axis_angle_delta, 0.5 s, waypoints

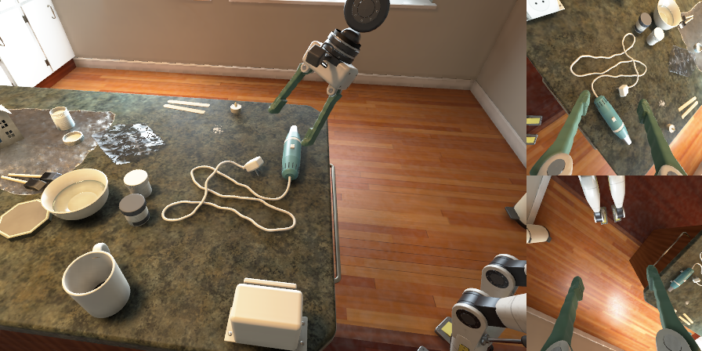R 354 7 411, 0 0 -100, 0 100 0, 124. L 586 474 174, 21 43 -88, 97 2 24, 95. Camera 185 864 556, 57 -44 -70, -61 -79 0

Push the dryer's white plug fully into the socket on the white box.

right position: 0.0 0.0 0.0
left position: 4.7 -2.6 -5.9; rotation: 0.34 0.09 -0.94 33.7
